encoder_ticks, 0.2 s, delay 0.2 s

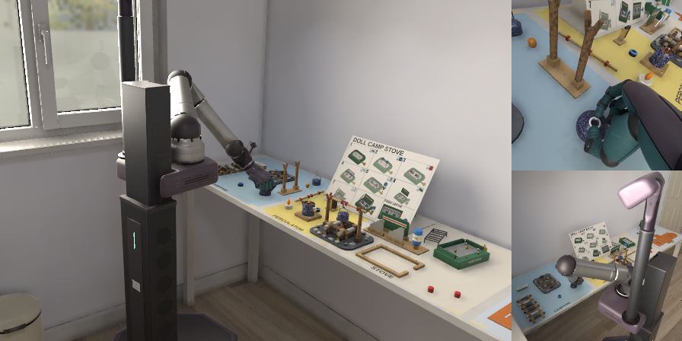R joints -54 69 -44 114 2 4 117, 505 -3 14, 31 7 -95, 21 -98 0, 6, tips 18 30 107, 20 59 109, 7 44 71, -10 40 63, -21 39 57. Torso joints 712. Base. Camera -1004 -1306 746, 71 64 -31, 68 -73 4
1435,2838,1544,3345,2072,2088,3379,6,18,30,107,20,59,109,7,44,71,-10,40,63,-21,39,57,712,0,0,2048

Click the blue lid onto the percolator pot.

1436,2840,1545,3345,2072,2086,3379,0,18,36,104,21,50,104,7,44,66,-10,41,58,-21,39,53,712,0,0,2048
